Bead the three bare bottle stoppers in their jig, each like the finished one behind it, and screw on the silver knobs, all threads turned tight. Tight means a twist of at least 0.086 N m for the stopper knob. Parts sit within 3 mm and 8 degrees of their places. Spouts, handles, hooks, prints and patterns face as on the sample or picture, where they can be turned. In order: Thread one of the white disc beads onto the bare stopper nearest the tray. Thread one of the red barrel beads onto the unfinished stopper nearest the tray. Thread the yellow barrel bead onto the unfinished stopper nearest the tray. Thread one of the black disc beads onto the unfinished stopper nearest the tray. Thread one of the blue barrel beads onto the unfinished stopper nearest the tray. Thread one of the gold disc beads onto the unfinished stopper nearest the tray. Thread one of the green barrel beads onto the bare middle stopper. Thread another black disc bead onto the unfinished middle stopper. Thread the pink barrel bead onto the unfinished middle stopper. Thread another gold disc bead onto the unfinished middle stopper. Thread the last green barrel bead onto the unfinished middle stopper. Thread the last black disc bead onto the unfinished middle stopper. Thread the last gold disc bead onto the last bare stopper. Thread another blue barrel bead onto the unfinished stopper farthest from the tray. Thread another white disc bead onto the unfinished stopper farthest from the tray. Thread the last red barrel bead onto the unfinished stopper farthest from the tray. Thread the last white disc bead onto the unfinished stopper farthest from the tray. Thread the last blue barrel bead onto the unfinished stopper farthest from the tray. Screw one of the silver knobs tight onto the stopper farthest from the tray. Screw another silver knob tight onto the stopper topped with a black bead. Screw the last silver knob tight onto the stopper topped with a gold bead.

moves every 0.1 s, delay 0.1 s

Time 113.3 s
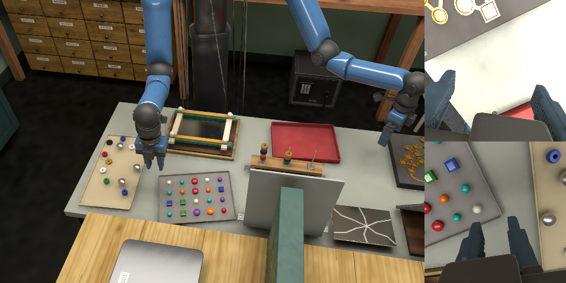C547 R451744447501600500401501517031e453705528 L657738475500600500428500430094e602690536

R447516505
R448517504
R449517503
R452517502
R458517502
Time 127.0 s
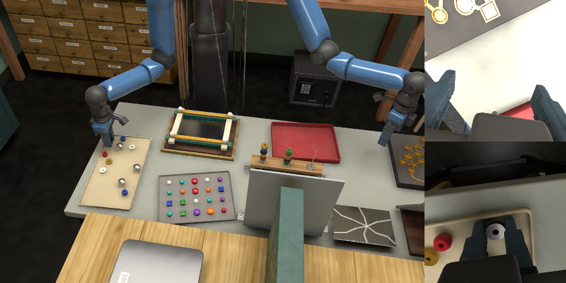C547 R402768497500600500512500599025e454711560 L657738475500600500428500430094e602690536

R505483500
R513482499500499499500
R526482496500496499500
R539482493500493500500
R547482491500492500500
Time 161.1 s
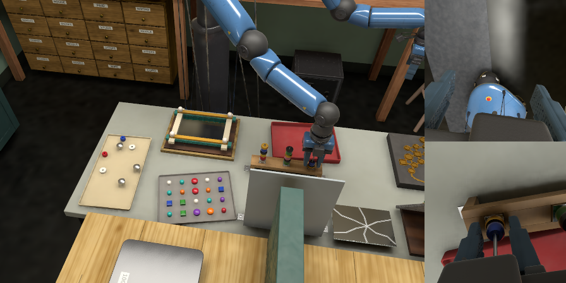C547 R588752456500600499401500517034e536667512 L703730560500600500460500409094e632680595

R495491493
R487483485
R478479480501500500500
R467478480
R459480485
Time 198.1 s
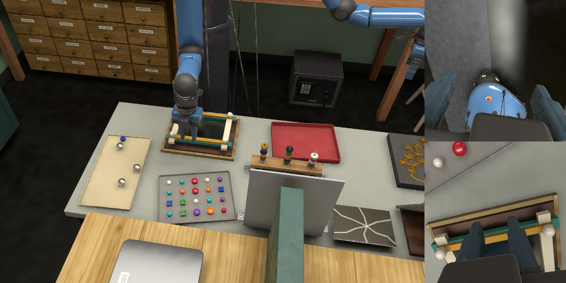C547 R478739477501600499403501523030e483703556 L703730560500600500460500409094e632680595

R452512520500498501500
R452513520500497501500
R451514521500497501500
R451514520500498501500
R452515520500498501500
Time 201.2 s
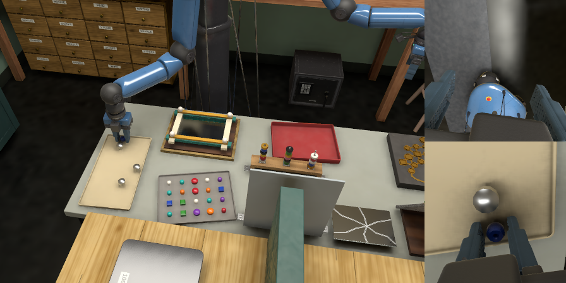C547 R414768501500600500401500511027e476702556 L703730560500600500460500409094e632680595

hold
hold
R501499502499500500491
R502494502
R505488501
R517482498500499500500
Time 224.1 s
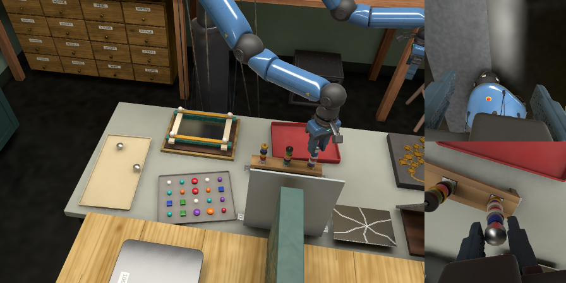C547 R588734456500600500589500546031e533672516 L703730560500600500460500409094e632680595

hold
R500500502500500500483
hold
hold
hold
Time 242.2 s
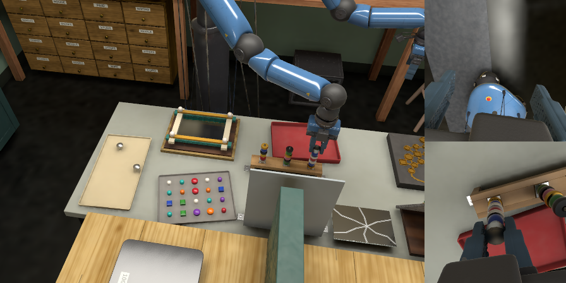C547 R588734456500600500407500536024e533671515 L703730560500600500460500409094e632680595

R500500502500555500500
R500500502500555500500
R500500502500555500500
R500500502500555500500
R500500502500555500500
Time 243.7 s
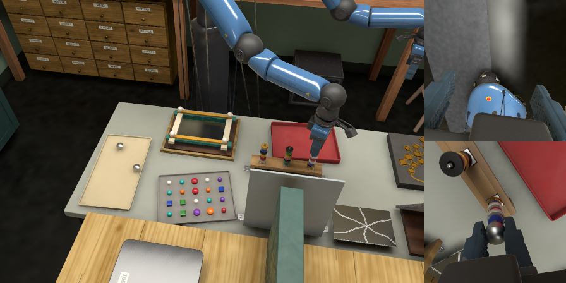C547 R588734456500600500552500586026e533672515 L703730560500600500460500409094e632680595

hold
R500500502500496500500
R500500502500477500500
R500500502500456500500
R500500502500447500500
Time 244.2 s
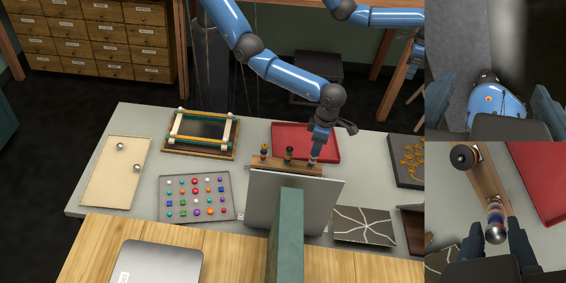C547 R588734456500600500530500595031e533671515 L703730560500600500460500409094e632680595

R500500502500445500500
R500500502500445500500
R500500502500445500500
R500499502500445500500
R500499502500445500500
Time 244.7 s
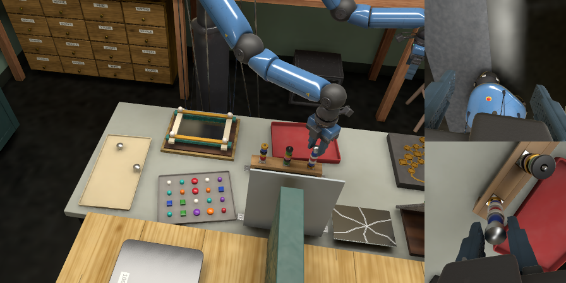C547 R588734456500600500433500574031e533671515 L703730560500600500460500409094e632680595

R500500502500445500500
R500500502500445500500
R500500502500445500500
R500500502500445500500
R500500502500445500500
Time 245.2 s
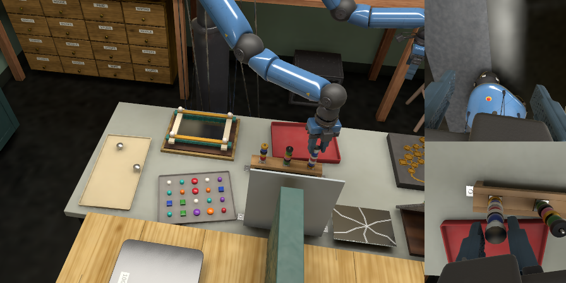C547 R588734456500600500402500479031e533671515 L703730560500600500460500409094e632680595

R500500502500445500500
R500500502500445500500
R500500502500446500500
R500500502500445500500
R500500502500445500500
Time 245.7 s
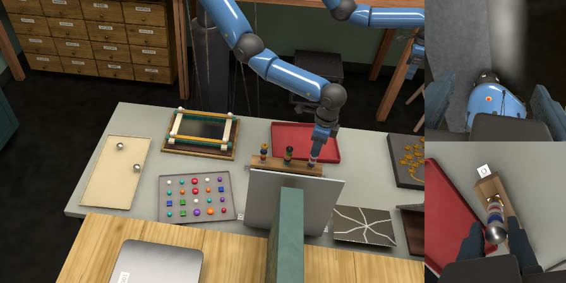C547 R588734456500600500468500405031e533671515 L703730560500600500460500409094e632680595

R500500502500445500500
R500500502499445500500
R500500502499445500500
R500500502500445500500
R500500502500445500500
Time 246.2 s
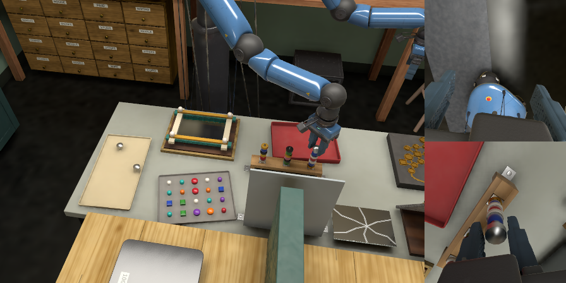C547 R588734456500600500566500425031e533672515 L703730560500600500460500409094e632680595

R500500502500445500500
R500501502500445500500
R500500502500446500500
R500500502500446500500
R500500502500449500500
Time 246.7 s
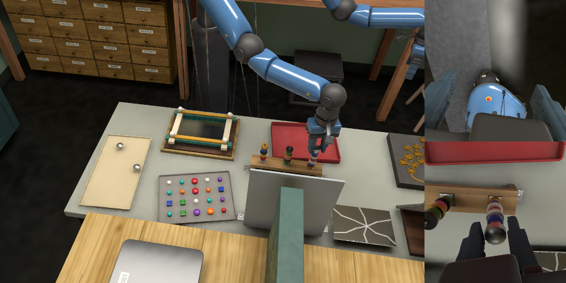C547 R588734456500600500598500518031e533671515 L703730560500600500460500409094e632680595

R500500502500468500500
R500500502500488500500
hold
R500500502499500500483
hold
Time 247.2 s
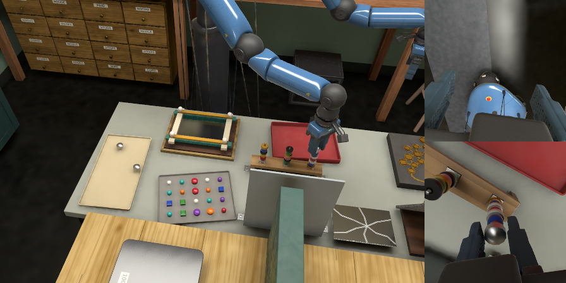C547 R588734456500600500584500555031e533671515 L703730560500600500460500409094e632680595

hold
hold
hold
hold
hold
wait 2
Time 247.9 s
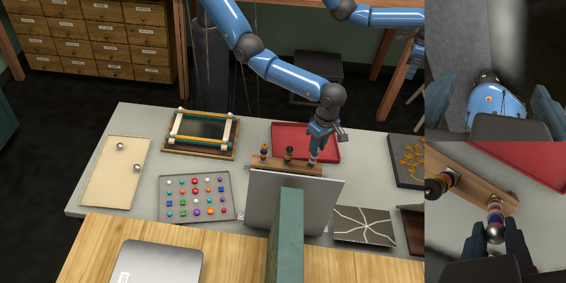C547 R588734456500600500584500555024e533672515 L703730560500600500460500409094e632680595

hold
R500500502500504500500
R500500501500523500500
R500500502500543500500
R500500502500552500500
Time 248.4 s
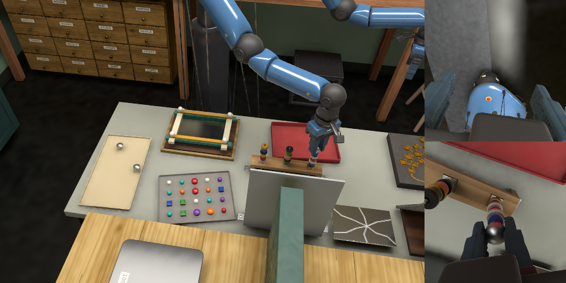C547 R588734456500600500594500533024e533671515 L703730560500600500460500409094e632680595

R500500502500553500500
R500500502500553500500
R500500502500553500500
R500500502500554500500
R500499502500554500500
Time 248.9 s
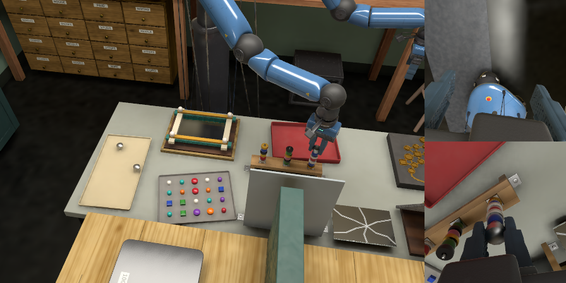C547 R588734456500600500578500438024e533672515 L703730560500600500460500409094e632680595

R500499502500553500500
R500499502500553500500
R500499502500553500500
R500499502500554500500
R500499502500554500500
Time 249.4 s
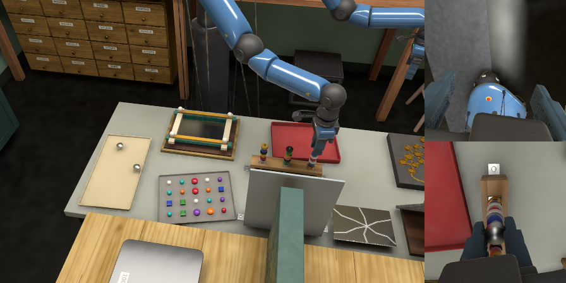C547 R588734456500600500489500401024e533672515 L703730560500600500460500409094e632680595

R500499502500554500500
R500499502500553500500
R500499503500553500500
R500499503500554500500
R500499502500554500500
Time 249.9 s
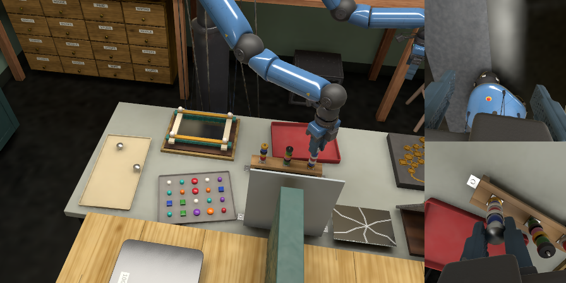C547 R588734456500600500410500457024e533671515 L703730560500600500460500409094e632680595

R500499502500554499500
R500499502500550499500
R500499502500532500500
hold
hold
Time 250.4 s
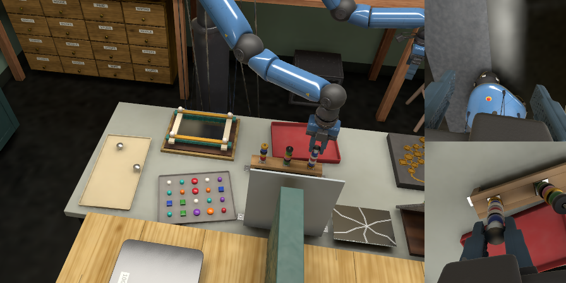C547 R588734456500600500405500532024e533671515 L703730560500600500460500409094e632680595

hold
hold
hold
R500499503
hold
hold
R500499503500501500512
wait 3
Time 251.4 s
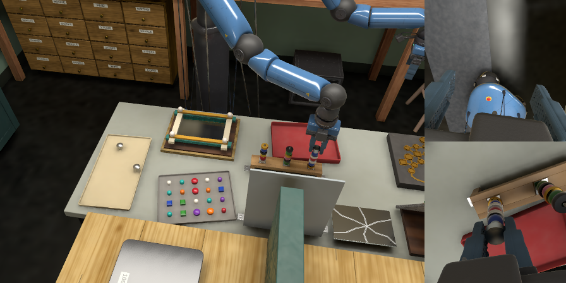C547 R588734456500600500406500533024e533672515 L703730560500600500460500409094e632680595

hold
hold
R499496502
R499490501
R496487502
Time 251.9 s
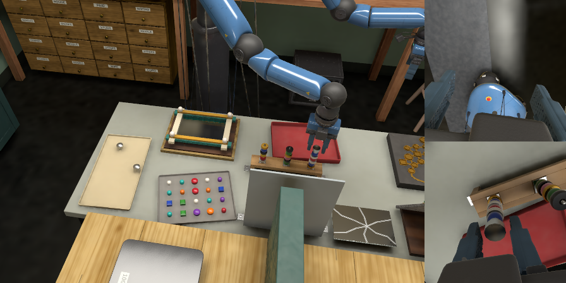C547 R588732456500600500406500534036e533672515 L703730560500600500460500409094e632680595

R491485504
R480488506500497500500
R466492508500492500500
R454498510500489500500
R448502511500488500500
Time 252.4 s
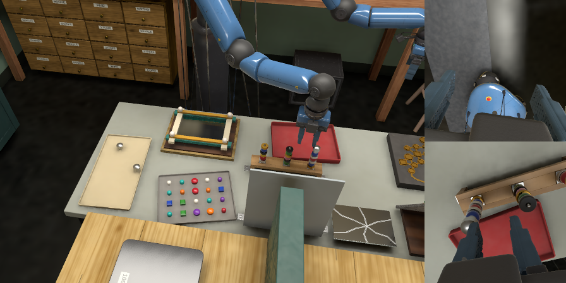C547 R577726458500600500403500526036e526679519 L703730560500600500460500409094e632680595

R446504512500487501500
R447505512500487501500
R448507511499487500500
R447508511497487499500
R447508512497487499500
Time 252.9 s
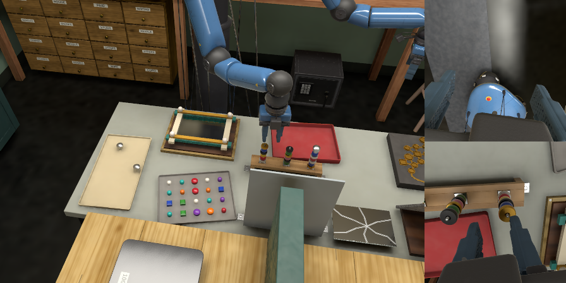C547 R547728464501600499400502502036e508693529 L703730560500600500460500409094e632680595

R447508512497487500500
R448509511498487501500
R448509511499487502500
R448509511500488502500
R448510511501488502500
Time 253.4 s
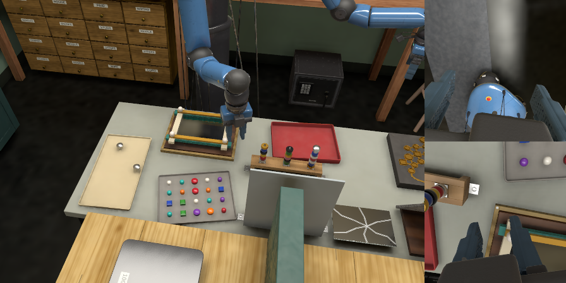C547 R518733469502600495403501478036e492700544 L703730560500600500460500409094e632680595

R449510511502487502500
R449510511502487502500
R448511511502488502500
R448511511502488502500
R448511511501487501500
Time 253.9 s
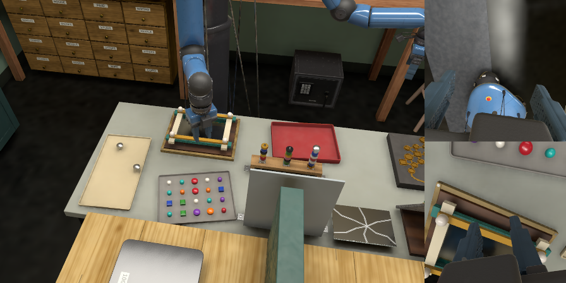C547 R490738475501600499411500455036e485702554 L703730560500600500460500409094e632680595

R448512511500487501500
R448512511500488501500
R448512511500488501500
R448513510500487501500
R448513510500487501500
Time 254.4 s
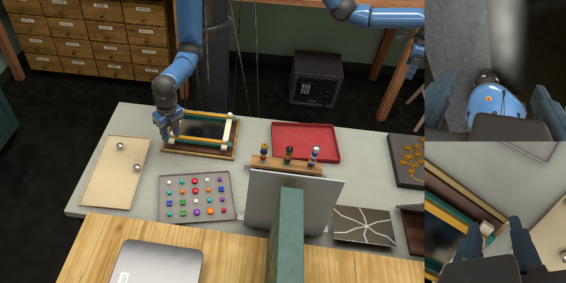C547 R461744481501600500424501435036e483703559 L703730560500600500460500409094e632680595

R448513510500487501500
R448513510499487501500
R448514510500488501500
R448515510500488501500
R450516510500488501500
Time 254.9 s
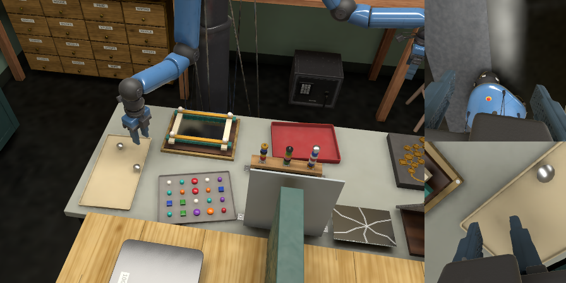C547 R433751486500600500442500419036e479702556 L703730560500600500460500409094e632680595

R454516509500489501500
R463514507500491501500
R476510505500495500500
R488506503500498500500
R496503502
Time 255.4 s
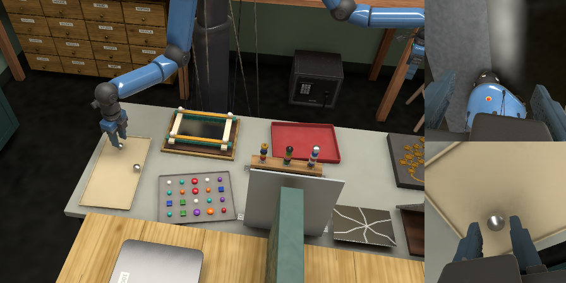C547 R414759489501600500456501410036e471701550 L703730560500600500460500409094e632680595

hold
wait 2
R500500502
hold
R500501501
R501501501
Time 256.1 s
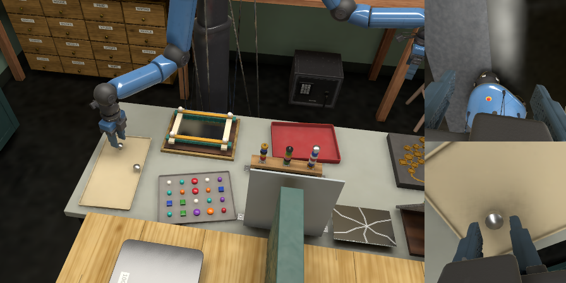C547 R413759489500600500456501410036e470701550 L703730560500600500460500409094e632680595

hold
hold
hold
R501504503
R501509503
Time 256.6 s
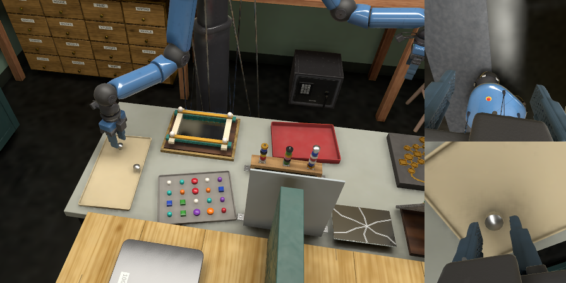C547 R413759489500600500456500410036e470701550 L703730560500600500460500409094e632680595

R501513503
R500514502
R500512502
R500508501499500501500
R501504501
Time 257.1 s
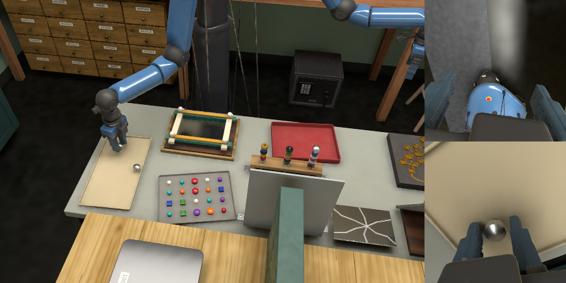C547 R413766490500600500456500410036e470701550 L703730560500600500460500409094e632680595

hold
R501500502
R500500502500500500481
R500500502
hold
hold
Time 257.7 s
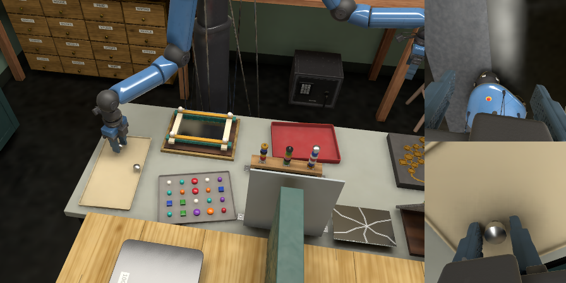C547 R413767490500600500456500410035e470701550 L703730560500600500460500409094e632680595

hold
hold
R501499501
R502494501
R505487501500499500490
R516481499500496500500
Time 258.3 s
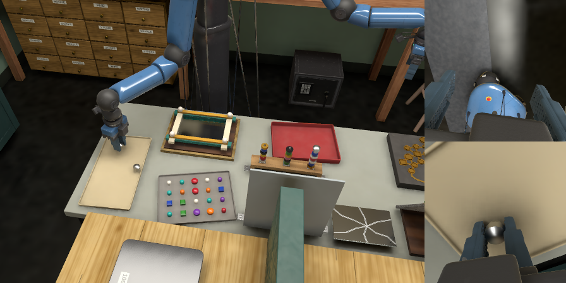C547 R414765490500600500456500410024e471701550 L703730560500600500460500409094e632680595

R529476497500492500500
R540475495500488500500
R545477493500486499500
R548480492500486499500
R550482492500486499500
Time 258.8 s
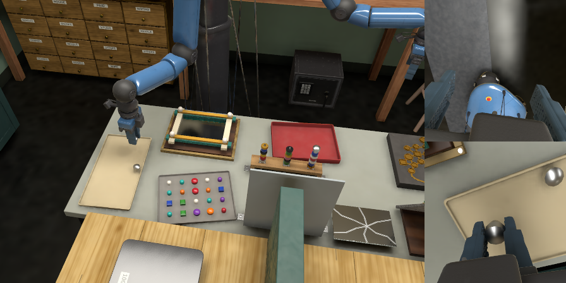C547 R432752486500600500474500403024e477702555 L703730560500600500460500409094e632680595

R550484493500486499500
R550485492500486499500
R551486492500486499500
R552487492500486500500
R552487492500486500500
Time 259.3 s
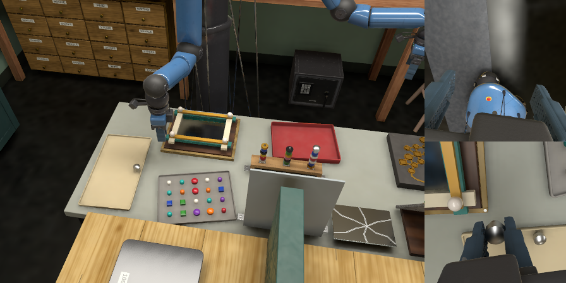C547 R459743481500600500500500400024e482703559 L703730560500600500460500409094e632680595

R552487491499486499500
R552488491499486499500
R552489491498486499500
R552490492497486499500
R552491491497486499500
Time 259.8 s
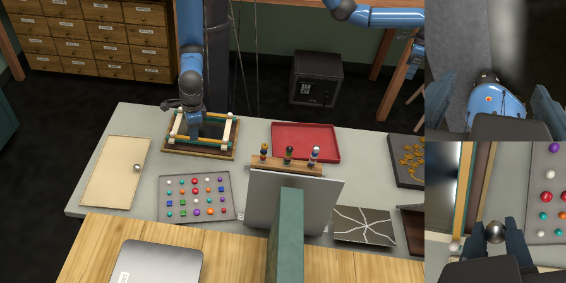C547 R487737476500600498527498404025e484703556 L703730560500600500460500409094e632680595

R553491491497486499500
R553491491497486499490
R553492491498486499490
R553493491499486499500
R553493491500486499500
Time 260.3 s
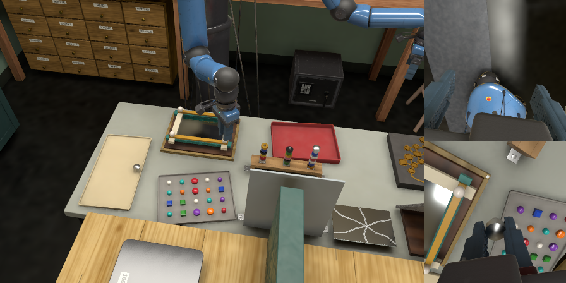C547 R515732470501600494551494414024e489701548 L703730560500600500460500409094e632680595

R553494491501486500500
R553495491502486501500
R553496492502487501500
R553497492503487501500
R552499492503486501500
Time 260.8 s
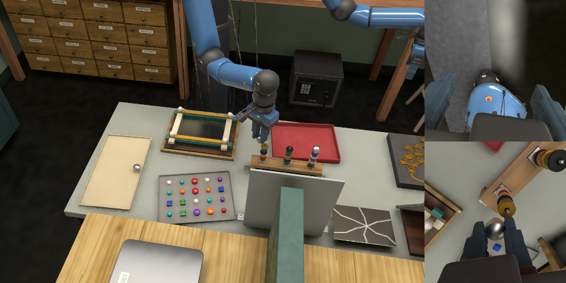C547 R544729465501600498572498430024e502696534 L703730560500600500460500409094e632680595

R548501492501487501500
R542503493500489500500
R530503496500493500500
R518503498499496499500
R508502500
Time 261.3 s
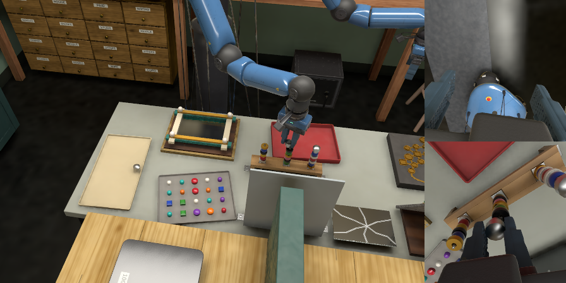C547 R566730460499600500584501445024e517687524 L703730560500600500460500409094e632680595

R502501501500500500500
hold
hold
hold
R500500501
hold
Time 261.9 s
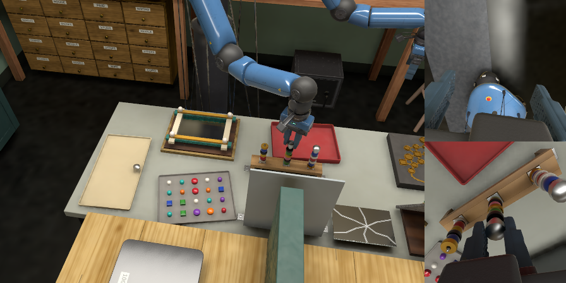C547 R567730460500600500584500446024e518686523 L703730560500600500460500409094e632680595

R499501502
R500503502
R500503502
R501502501
R501502502
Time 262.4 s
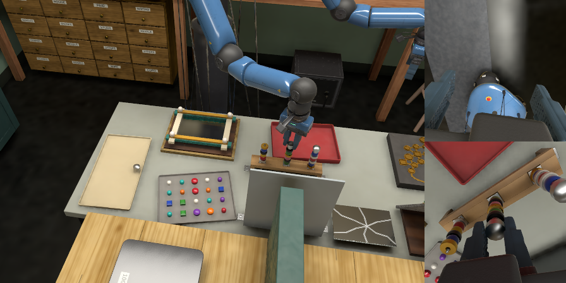C547 R567731460500600500584500446024e518686523 L703730560500600500460500409094e632680595

R500502502
hold
hold
R500502502500522500500
R500502502500544500500
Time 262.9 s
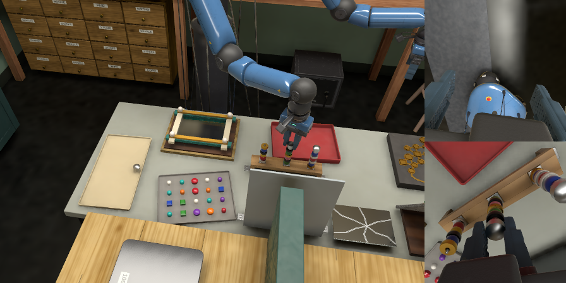C547 R567732460500600500582500443024e518686523 L703730560500600500460500409094e632680595

R500502502500552500500
R500502501500553500500
R500502501500553500500
R500501502500553500500
R500501502500553500500
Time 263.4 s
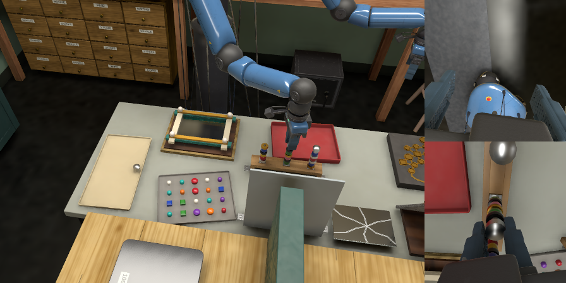C547 R567732460500600500499500400024e518686523 L703730560500600500460500409094e632680595

R501501502500553500500
R501501502500553501500
R500501502500552501500
R500501502500552500500
R500501501500553500500
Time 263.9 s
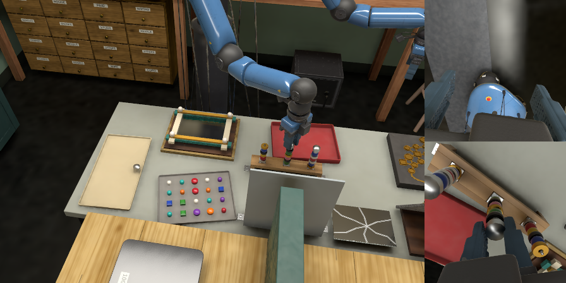C547 R567732460500600500415500447024e518686523 L703730560500600500460500409094e632680595

R500501501500553500500
R500501501500553500500
R500501502500552500500
R500501502500552501500
R500501502500553501500
